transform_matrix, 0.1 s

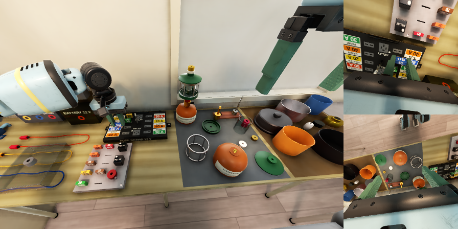R 365 -231 363, 0 0 -100, 0 100 0, 110. L 563 193 93, -1 -1 -100, 0 100 -1, 28. Base. Camera 211 -7 454, 73 -6 -68, -8 -100 0
right matrix: -1.000 0.000 0.000 0.365 0.000 1.000 -0.001 -0.231 0.000 -0.001 -1.000 0.363; gripper: 0.110
left matrix: -1.000 0.004 -0.009 0.563 0.004 1.000 -0.009 0.193 0.009 -0.009 -1.000 0.093; gripper: 0.028
base: 0.000 0.000 0.000

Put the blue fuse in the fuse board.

right matrix: -1.000 0.000 0.000 0.365 0.000 1.000 0.000 -0.231 0.000 0.000 -1.000 0.362
left matrix: -1.000 0.004 0.000 0.596 0.004 1.000 -0.008 0.182 0.000 -0.008 -1.000 0.079; gripper: 0.000
